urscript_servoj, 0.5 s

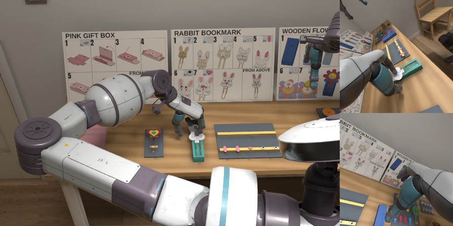R joints 137 38 -75 115 71 -97 73, 704 -51 293, 0 0 -100, 100 0 0, 119, tips 21 -14 152, 30 130 154, 6 130 155. L joints -26 101 55 116 121 -57 -54, 592 337 51, 0 0 -100, -21 98 0, 23, tips 21 -27 153, 22 -88 155, 9 -54 93. Torso joints 289. Base. Camera -373 231 1049, 72 13 -68, 17 -99 -1
servoj([2.3905, 0.6699, -1.3033, 2.0060, 1.2445, -1.6947, 1.2687]) # right
rq_move(0) # right
set_thumb([0.021, -0.014, 0.152]) # right
set_index([0.030, 0.130, 0.154]) # right
set_middle([0.006, 0.130, 0.155]) # right
servoj([-0.4479, 1.7564, 0.9647, 2.0237, 2.1190, -0.9902, -0.9412]) # left
rq_move(206) # left
set_thumb([0.021, -0.027, 0.153]) # left
set_index([0.022, -0.088, 0.155]) # left
set_middle([0.009, -0.054, 0.093]) # left
set_torso([0.289])
set_base([0.000, 0.000, 0.0000])

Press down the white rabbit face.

servoj([2.3904, 0.6713, -1.3027, 2.0067, 1.2449, -1.6943, 1.2682]) # right
servoj([-0.4140, 1.7777, 0.9734, 2.0569, 2.1116, -0.9938, -0.8717]) # left
rq_move(204) # left
set_thumb([0.021, -0.027, 0.154]) # left
set_base([0.000, 0.000, 0.0001])
